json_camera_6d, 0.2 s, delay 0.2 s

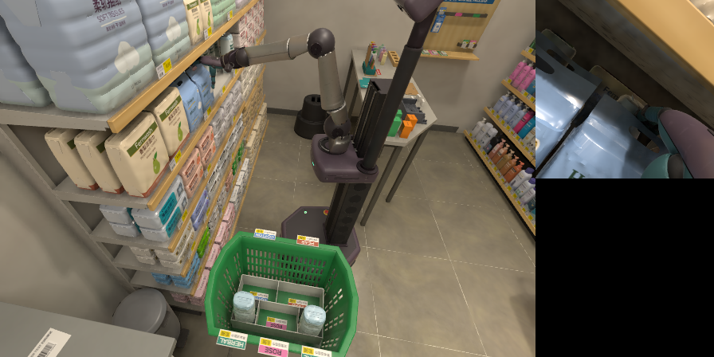R -315 -468 1176, -59 51 62, -79 -52 -32, 96, tips 15 -23 117, 21 117 117, 4 116 120, -13 117 115, -28 113 95. Base. Camera 1702, 2 -72 -69
{"arm": {"position": [-0.315, -0.468, 1.176], "rotation": [-0.163, 0.680, -0.715, -0.791, -0.523, -0.318], "gripper": 0.096, "thumb": [0.015, -0.023, 0.117], "index": [0.021, 0.117, 0.117], "middle": [0.004, 0.116, 0.120], "ring": [-0.013, 0.117, 0.115], "little": [-0.028, 0.113, 0.095]}, "base": [0.000, 0.000, 0.000]}

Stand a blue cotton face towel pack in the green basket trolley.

{"arm": {"position": [-0.308, -0.448, 1.196], "rotation": [-0.172, 0.683, -0.710, -0.876, -0.436, -0.208], "gripper": 0.096, "thumb": [0.015, -0.012, 0.123], "index": [0.021, 0.106, 0.123], "middle": [0.004, 0.109, 0.124], "ring": [-0.013, 0.110, 0.120], "little": [-0.028, 0.106, 0.102]}, "base": [0.000, 0.000, 0.000]}
